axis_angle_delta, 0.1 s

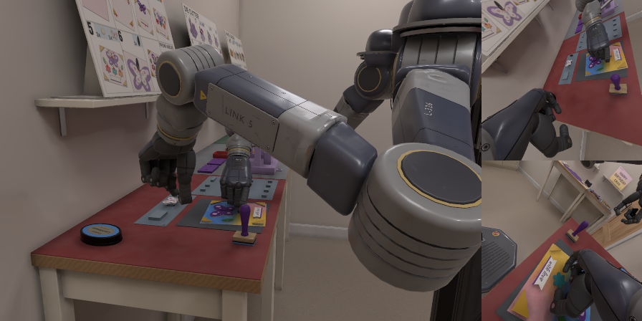R 410 -62 827, 0 -1 -100, -14 99 -1, 21, tips 17 22 107, 17 71 108, 7 44 67, -10 41 59, -22 40 54. L 467 234 948, 0 0 -100, -65 76 0, 12, tips 18 -28 107, 17 -67 108, 6 -43 74, -10 -40 66, -22 -39 59. Base. Camera 255 761 1144, 19 -96 -22, -98 -20 1

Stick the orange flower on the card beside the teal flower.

right position: 0.1 -1.2 0.5; rotation: -0.99 -0.14 0.00 4.3; gripper: 2.1; thumb: 0.0 -0.1 0.0; index: -0.1 0.0 0.0; middle: 0.0 0.0 0.6; ring: 0.0 -0.2 0.5; little: 0.0 0.0 0.2
left position: 0.0 0.0 0.0; gripper: 1.2; thumb: 0.0 0.0 0.0; index: 0.0 0.0 0.0; middle: 0.0 0.0 0.0; ring: 0.0 0.0 0.0; little: 0.0 0.0 0.0
base: 0.0 0.0 0.0
